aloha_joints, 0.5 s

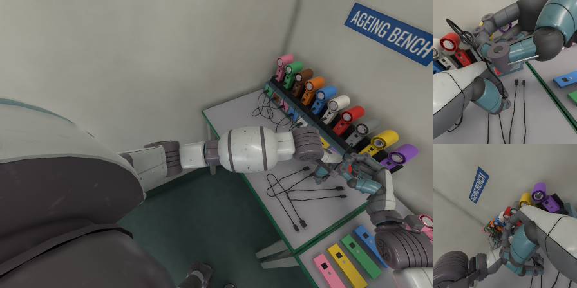R joints 4 46 -21 121 25 -9 99, 570 -137 227, 33 93 -14, 94 -33 0, 0, tips 25 46 133, 32 62 135, 9 56 79. L joints 42 21 -56 106 29 -67 40, 571 -135 84, -14 -24 -96, -90 44 2, 0, tips 22 -44 153, 25 -68 155, 9 -55 91. Torso joints 554. Base. Camera 107 39 743, 48 31 -82, 54 -84 0
[0.727, 0.362, -0.971, 1.843, 0.514, -1.171, 0.701, 0.00, 0.022, -0.044, 0.153, 0.025, -0.068, 0.155, 0.009, -0.055, 0.091, 0.074, 0.804, -0.369, 2.104, 0.441, -0.158, 1.728, 0.00, 0.025, 0.046, 0.133, 0.032, 0.062, 0.135, 0.009, 0.056, 0.079, 0.554, 0.000, 0.000, 0.000]

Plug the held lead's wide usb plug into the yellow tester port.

[0.726, 0.362, -0.971, 1.842, 0.513, -1.170, 0.701, 0.00, 0.024, -0.059, 0.148, 0.027, -0.053, 0.149, 0.009, -0.055, 0.083, 0.086, 0.811, -0.378, 2.087, 0.448, -0.145, 1.728, 0.10, 0.024, 0.029, 0.136, 0.027, 0.081, 0.138, 0.009, 0.057, 0.087, 0.554, 0.000, 0.000, 0.000]
